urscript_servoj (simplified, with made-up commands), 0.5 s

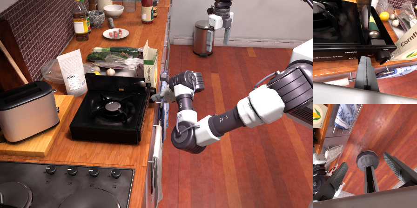R joints 126 8 -118 80 -75 39 158, 552 -75 1123, 0 0 -100, 0 -100 0, 104. L joints 38 26 -33 105 -69 -93 -58, 632 239 934, 75 35 -57, 42 -91 0, 0. Torso joints 739. Camera -226 951 1702, 62 -53 -58, -65 -76 0
right: servoj([2.1978, 0.1419, -2.0666, 1.3883, -1.3081, 0.6764, 2.7499])
right: rq_move(0)
left: servoj([0.6716, 0.4558, -0.5767, 1.8370, -1.2101, -1.6293, -1.0039])
left: rq_move(255)
set_torso([0.739])

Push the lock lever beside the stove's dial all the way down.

right: servoj([2.1972, 0.1386, -2.0696, 1.3814, -1.3086, 0.6798, 2.7453])
left: servoj([0.6635, 0.4382, -0.5460, 1.8330, -1.2192, -1.6354, -1.0276])
